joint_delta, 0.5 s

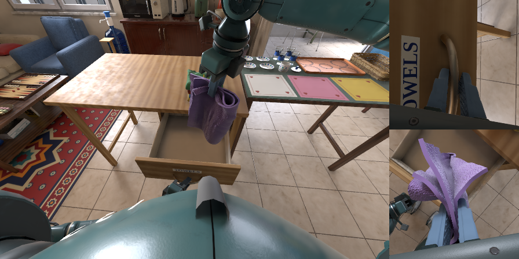R joints 108 22 -89 97 99 -86 24, 464 -18 1044, 19 12 -97, 77 -63 7, 11. L joints 7 38 -74 109 -49 -44 -5, 344 57 668, 79 -39 -47, -43 20 -88, 16. Torso joints 345. Base. Head 5 48. Camera 108 7 1271, 67 6 -74, 9 -100 0

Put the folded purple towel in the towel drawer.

R482438501421506514608495 L501505494506508499486484 B500500500 E500500
